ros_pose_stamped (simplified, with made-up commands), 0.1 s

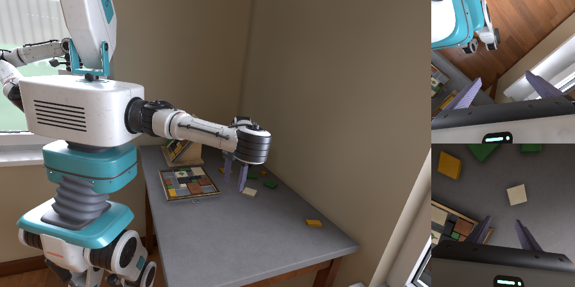R 262 -479 57, 0 1 -100, -58 -82 -1, 70. L 260 240 272, 0 0 -100, 0 100 0, 128. Base. Camera -594 -563 548, 92 19 -35, 23 -97 9
right_pose: {position: {x: 0.2623, y: -0.4791, z: 0.0572}, orientation: {x: -0.953, y: 0.302, z: 0.001, w: 0.003}}
right_gripper: {position: 0.0703}
left_pose: {position: {x: 0.2602, y: 0.2395, z: 0.2722}, orientation: {x: 0.000, y: -1.000, z: 0.001, w: 0.001}}
left_gripper: {position: 0.1280}
base: {forward: 0.0000, left: 0.0000, turn_left: 0.000}

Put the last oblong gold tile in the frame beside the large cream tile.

right_pose: {position: {x: 0.2481, y: -0.5351, z: 0.0565}, orientation: {x: -0.974, y: 0.226, z: 0.000, w: -0.002}}
left_pose: {position: {x: 0.2601, y: 0.2394, z: 0.2721}, orientation: {x: 0.000, y: -1.000, z: 0.000, w: 0.001}}
base: {forward: -0.0001, left: 0.0000, turn_left: 0.000}
